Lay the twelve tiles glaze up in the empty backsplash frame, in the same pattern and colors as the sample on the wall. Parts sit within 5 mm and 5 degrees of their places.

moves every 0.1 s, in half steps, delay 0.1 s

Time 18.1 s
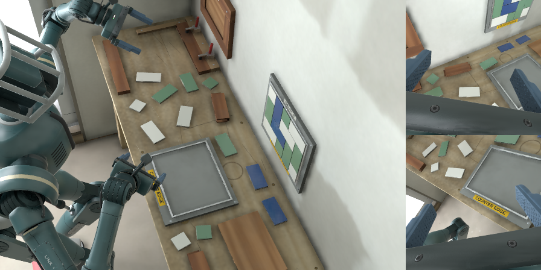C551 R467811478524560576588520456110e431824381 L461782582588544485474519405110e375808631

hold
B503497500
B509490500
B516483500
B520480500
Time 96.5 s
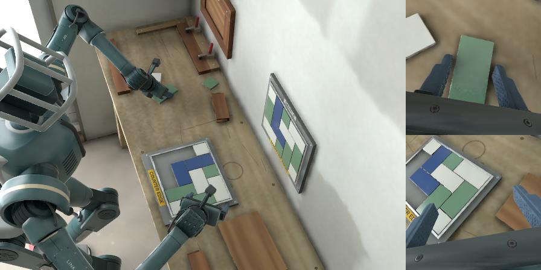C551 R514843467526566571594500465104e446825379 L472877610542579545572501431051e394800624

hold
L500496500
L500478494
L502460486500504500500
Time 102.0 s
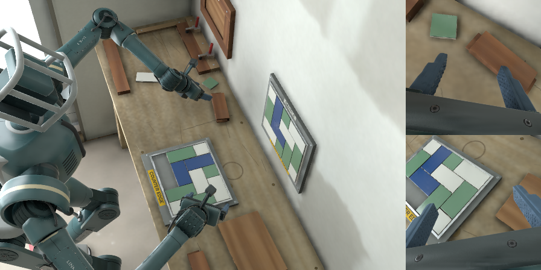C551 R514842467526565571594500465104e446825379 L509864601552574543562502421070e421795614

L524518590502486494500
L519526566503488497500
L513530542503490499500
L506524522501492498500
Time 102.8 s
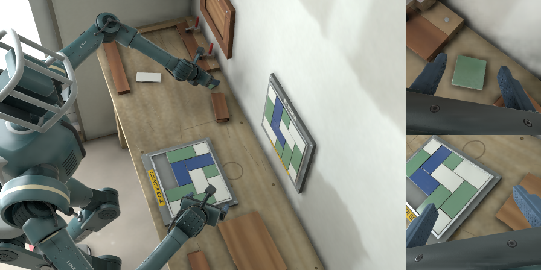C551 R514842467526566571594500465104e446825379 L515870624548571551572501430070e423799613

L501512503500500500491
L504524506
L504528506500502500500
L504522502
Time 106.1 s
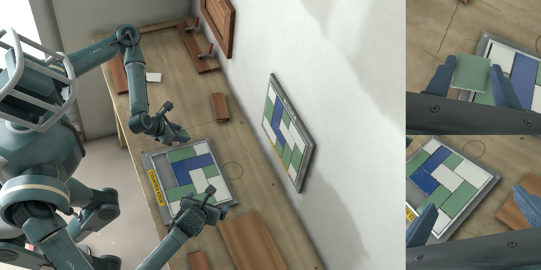C551 R514843467526566571594500465104e446825379 L490862544562571534548501412048e443797597

L467502396500512500500
L465504395499512502500e548500407
L467508396499510502500e547482396
L472512409500510500500e535478398
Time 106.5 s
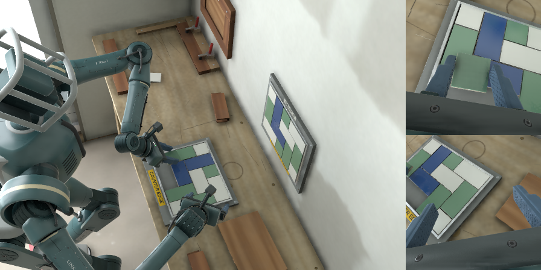C551 R514843468526566571594500465104e446825379 L482863521564571529541501409048e454800579

L476520426500510500500e523494417
L483526446500508500500e512510442
L489528468500506500500e506518468
L495518485
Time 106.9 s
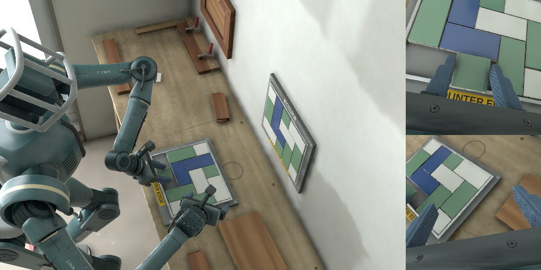C551 R514842467526566571594500465104e446825379 L478868507566571525535501406048e460798561

hold
hold
hold
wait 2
L513506499
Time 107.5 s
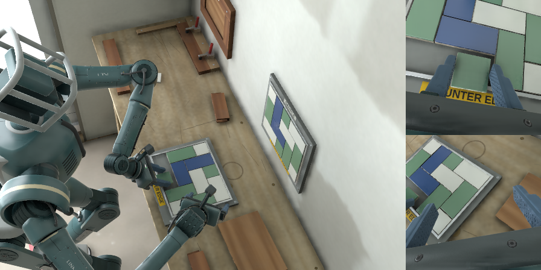C551 R514843467526566571594500465104e446825379 L477869505566571525534501406048e460800559

L525514497499500502500
L521516496
L510512496
L504508495
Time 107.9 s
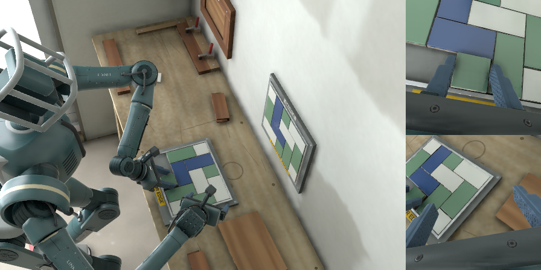C551 R514843467526566571594500465104e446825379 L481872505565572525534501406048e460801559

L504506495
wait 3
L500500500
hold
hold
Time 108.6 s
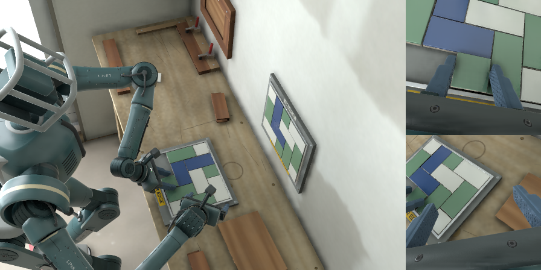C551 R514843467526566571594500465104e446825379 L482872504565572524534501406048e460802558

hold
L500500500500500500510
L500500500500500500506
hold
hold
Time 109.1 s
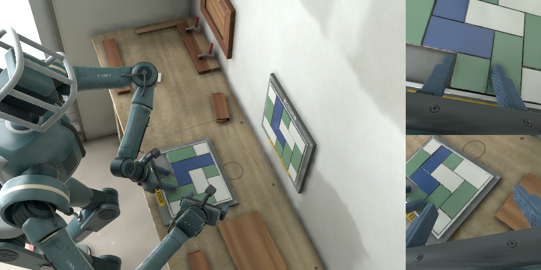C551 R514843467526566571594500465104e446825379 L482872504565572524534501406054e460802558

L499494502
L499480508500496500500
L496468520500490500540
L491462539500482500540
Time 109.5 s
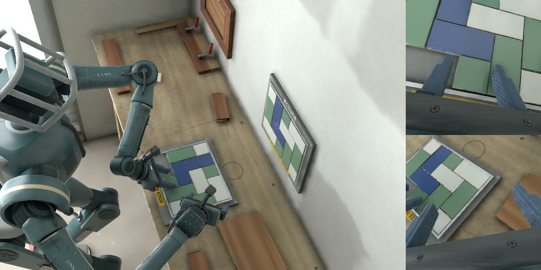C551 R514843467526566571594500465104e446825379 L482870505565572526536501407054e460801559

L486466561498476499540
Re500500500 L482476581497474501540e485484559
L480484598499472502536e481466563
L479492606499472502500e475460567
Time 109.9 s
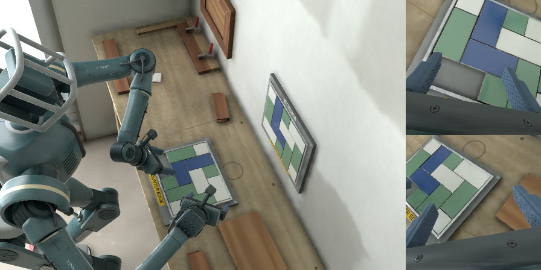C551 R514843468526566571594500466104e446825379 L478863520559572535552500414088e458797568

L476498611499472502500e466476579
L474500612500472500500e459490585
L475500611500472500500e452496582
L476500611499474502500e441490586
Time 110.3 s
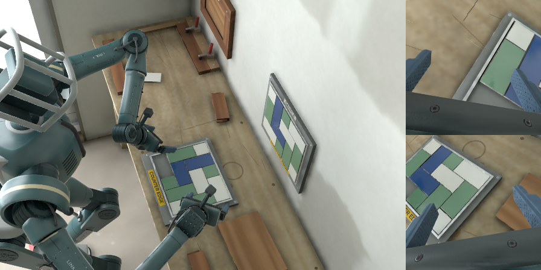C551 R514842467526566571594500466104e446825379 L473862544550573547568500427110e451792585

L476500611499474502500
L475500611499472502500e424508581
L475500609499472502500e418506575
L475500609500474500500
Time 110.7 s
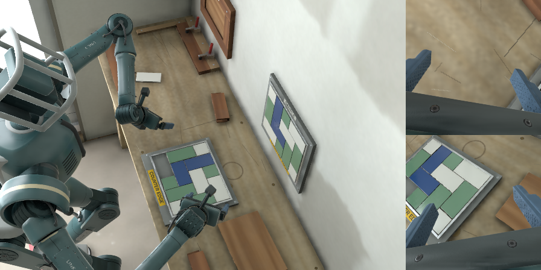C551 R514843467526566571594500466104e446825379 L468863568539574555582500442110e436791603

L475500609500474500500
L475500611499472502500
L475500611499472502500
L475500609500474500500
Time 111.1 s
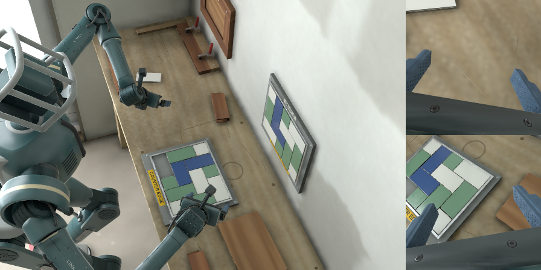C551 R514842467526565571594500466104e446825379 L462863592526575561592501460110e416792617

L477500609500474500500
L475504609499474502500
L477510605499472502500
L478518591500472500500
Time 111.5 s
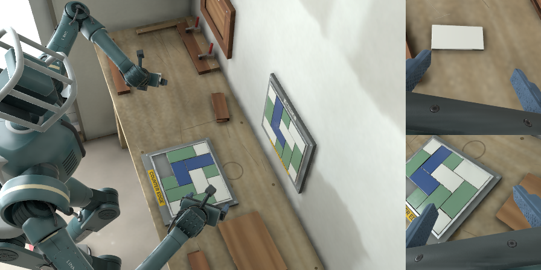C551 R514843467526565571594500466104e446825379 L457863616513575564598501479110e396796623

L481524572500476500500
L489530549500480500500
L495528528500484500500
L498516510
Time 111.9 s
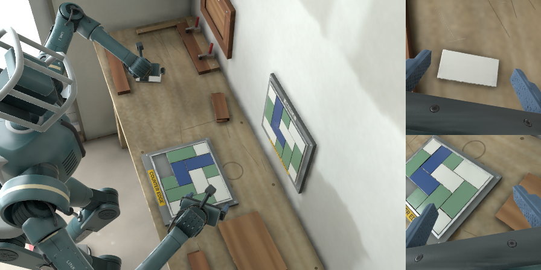C551 R514842467526566571594500465104e446825379 L454869630502575566600501496110e390798624

L499504502
hold
hold
L500512504
L499524508
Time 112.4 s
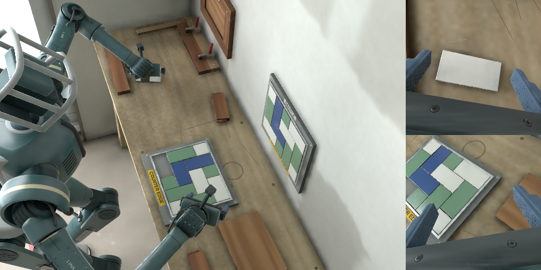C551 R514843467526566571594500465104e446825379 L454870630500575566600501498110e391798624

L500528506
L500524504500502500500
L501516503
L500508500
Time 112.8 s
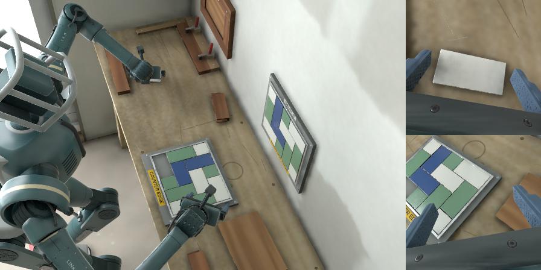C551 R514843467526566571594500465104e446825379 L453875632501575566600502497110e393799624

hold
L500502500
L500500500500500500479
L500500500
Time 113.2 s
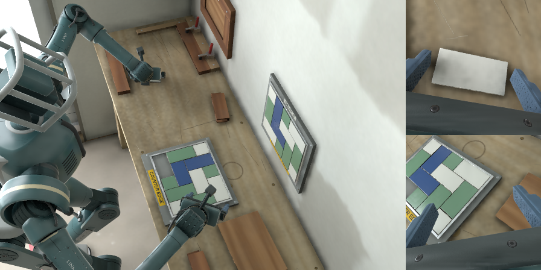C551 R514843467526566571594500465104e446825379 L453877632501575566600501497110e393799624

hold
hold
L500496500
L500478496500502500500
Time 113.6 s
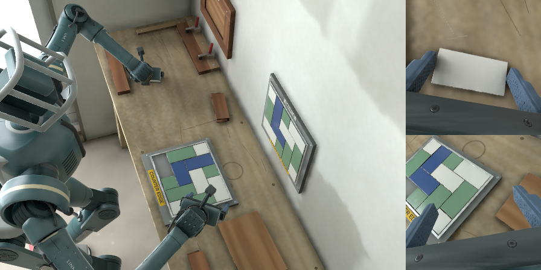C551 R514843467526566571594500465104e446825379 L453877632501575566600501497098e393799624

L502458486500508500500
L506448468500518500500
L510452450500524500500
L513462430500528500500
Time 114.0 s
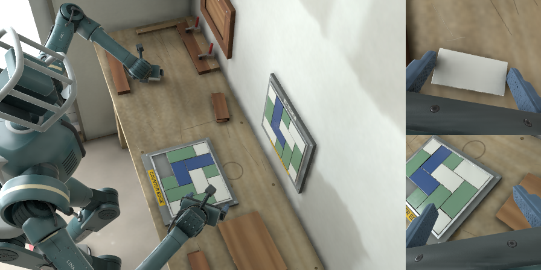C551 R514843467526566571594500466104e446825379 L454869628505576565600501490098e390798624

L513476415500528500500
L516488403500530500500
L518496397500530500500e561488488
L518498397500528500500
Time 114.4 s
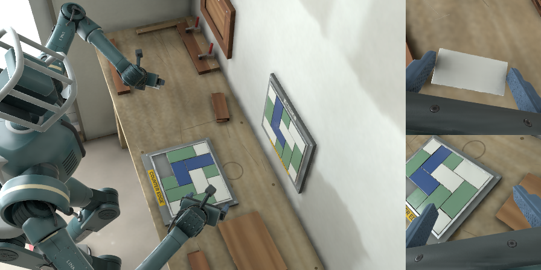C551 R514843467526566571594500465104e446825379 L457863611519576562595501469098e393797624

L518498397500528500500
L516502396499530502500
L517502395499530502500
L517500395500530500500e590498459
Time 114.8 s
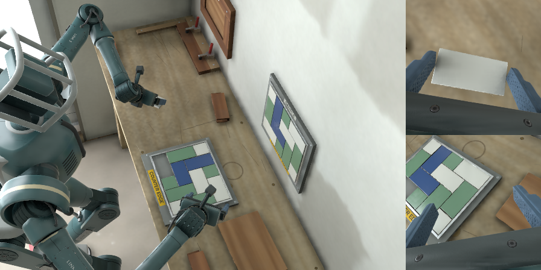C551 R514842468526566571594500465104e446825379 L461863588532576557586501449098e410796620

L516500396500530500500e589496450
L516500396498530499500e586498442
L517500395498528499500e582506436
L519500395500528500500e580504431
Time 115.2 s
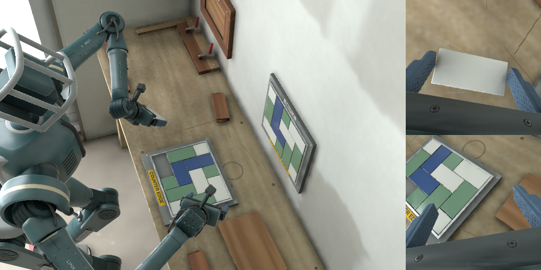C551 R514843467526566571594500465104e446824379 L464863566544576548573501431098e430795609

L518502397500530500500
L517502395500530500500
L516506396500530500500
L513512408500530500500e544506434
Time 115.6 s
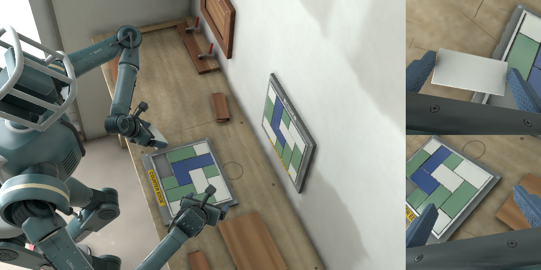C551 R514842468526566571594500465104e446824379 L468863543553576538556501417098e445797593

L511518425498528499500
L509522445498524499500
L507522466500520500500
L502516486
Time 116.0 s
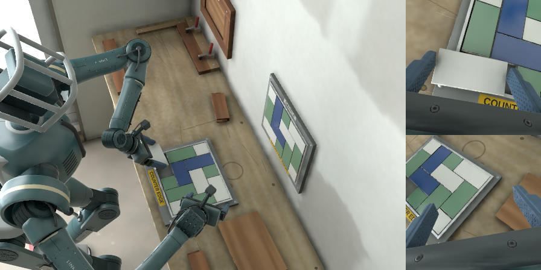C551 R514843467526566571594500465104e446825379 L470867526560576526538501408098e453800581

hold
L500500500
hold
L503500499
L514506493
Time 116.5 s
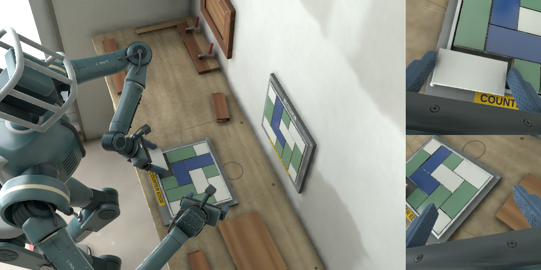C551 R514843467526566571594500465104e446825379 L471869524561576523534501406098e453801580

L524512488497502501500
L522514489
L513512494500500500500
L505508498
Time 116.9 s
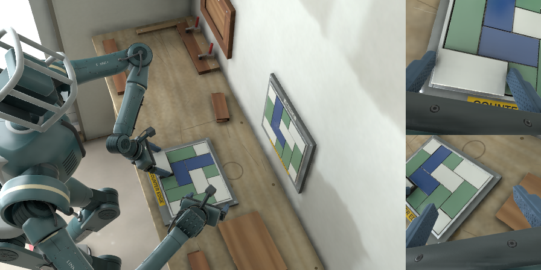C551 R514843467526566571594500465104e446825379 L475871522561576522533500406098e454802579

L503506499
hold
hold
L500502500500500500510
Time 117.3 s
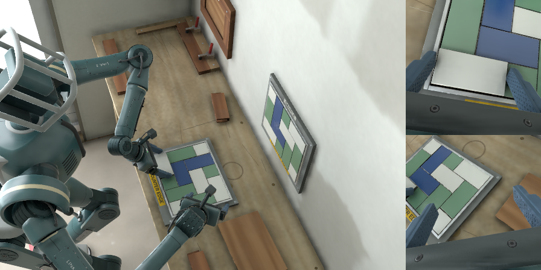C551 R514842467526566571594500465104e446825379 L475872522561576522534500406098e454803579

L500502500500500500506
hold
hold
L500500500
